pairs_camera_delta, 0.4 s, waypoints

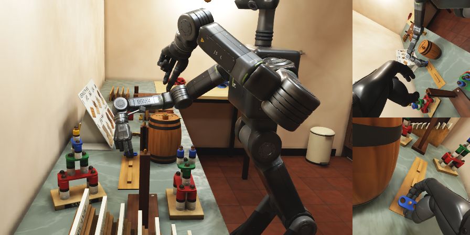R -206 160 1467, 16 94 30, 9 29 -95, 28, tips 15 23 125, 24 66 126, 6 66 126, -10 40 66, -21 39 60. L -22 -102 985, -40 86 33, 7 38 -92, 35, tips 15 -22 124, 24 -72 126, 6 -72 125, -10 -40 66, -21 -39 60. Base. Camera 602, 5 -96 -28

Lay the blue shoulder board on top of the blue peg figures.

R: position x=+1 y=-15 z=-5 grip=-17 thumb thumb_x=+1 thumb_y=+15 thumb_z=-4 index index_x=-1 index_y=-8 index_z=-2 middle middle_x=+0 middle_y=-7 middle_z=-3 ring ring_x=+0 ring_y=+0 ring_z=-5 little little_x=+1 little_y=+0 little_z=-5 | L: position x=+0 y=+0 z=+0 thumb thumb_x=+0 thumb_y=+0 thumb_z=+0 index index_x=+0 index_y=+0 index_z=+0 middle middle_x=+0 middle_y=+0 middle_z=+0 ring ring_x=+0 ring_y=+0 ring_z=-1 little little_x=+0 little_y=-1 little_z=-1
